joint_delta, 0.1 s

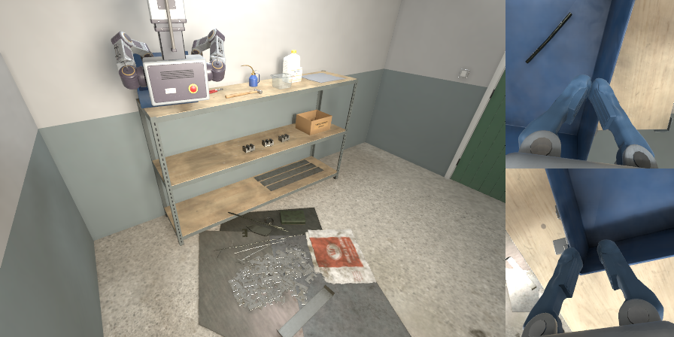R joints 128 17 36 78 31 -51 -103, 481 -131 1356, 0 33 -94, 100 -1 0, 16. L joints 127 7 36 74 23 -52 -93, 484 70 1356, 0 -32 -95, -100 1 0, 0. Torso joints 817. Base. Camera -1413 102 1770, 79 -29 -53, -35 -94 -1

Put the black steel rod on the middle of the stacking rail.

R498498502497499500501500 L501500498498500498498501 B503503500
